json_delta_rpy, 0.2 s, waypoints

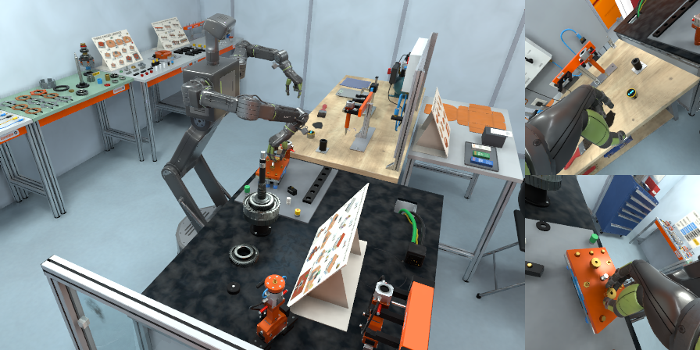R 431 -143 953, 0 -1 -100, -74 -67 1, 16, tips 15 31 124, 24 61 125, 7 63 125, -10 40 63, -21 39 57. L 317 398 1066, 0 0 -100, -99 17 0, 34, tips 15 -13 124, 15 -80 125, 6 -43 74, -10 -40 66, -21 -39 60. Base. Camera 940 -1587 1834, -31 78 -54, 92 39 3

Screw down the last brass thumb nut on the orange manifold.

{"right": {"position": {"x": 0.7, "y": -0.1, "z": 0.0}, "rotation": {"roll": -0.1, "pitch": 0.0, "yaw": -25.0}, "grip": 0.02, "thumb": {"thumb_x": 1.0, "thumb_y": 13.0, "thumb_z": -4.0}, "index": {"index_x": -1.0, "index_y": -7.0, "index_z": -2.0}, "middle": {"middle_x": -0.6, "middle_y": -9.8, "middle_z": -4.2}, "ring": {"ring_x": 0.0, "ring_y": 0.1, "ring_z": -2.3}, "little": {"little_x": 1.0, "little_y": 0.0, "little_z": -2.2}}, "left": {"position": {"x": 0.0, "y": -0.3, "z": 0.1}, "rotation": {"roll": 0.1, "pitch": 0.0, "yaw": 0.0}, "thumb": {"thumb_x": 0.4, "thumb_y": -0.2, "thumb_z": 0.0}, "index": {"index_x": 0.6, "index_y": 0.5, "index_z": -0.5}, "middle": {"middle_x": 0.0, "middle_y": -0.1, "middle_z": 0.4}, "ring": {"ring_x": 0.0, "ring_y": -0.1, "ring_z": 0.3}, "little": {"little_x": 0.3, "little_y": 0.0, "little_z": -0.2}}, "base": {"forward": 0.0, "left": 0.1, "turn_left": 0.0}}
